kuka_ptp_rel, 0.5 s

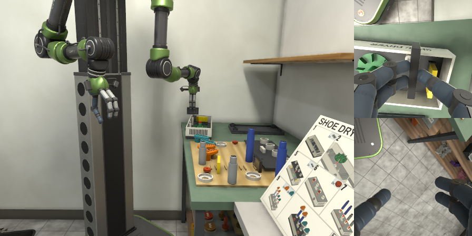R joints -1 -46 139 0 -111 1, 199 -219 217, 37 0 -93, 93 0 37, 60, tips 0 -39 145, 12 38 146, -12 38 146. L joints 97 -12 105 -17 -58 -151, 14 573 137, 2 -3 -100, -51 86 -4, 7, tips 0 13 145, 12 -11 147, -12 -11 147. Torso joints 817. Base. Camera 932 -730 396, -61 76 -21, 78 63 1

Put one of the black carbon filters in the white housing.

R: GRIP(60.0)
L: PTP_REL {A1 -5.29, A2 1.84, A3 -4.46, A4 -1.75, A5 2.86, A6 7.86}
L: GRIP(0.0)
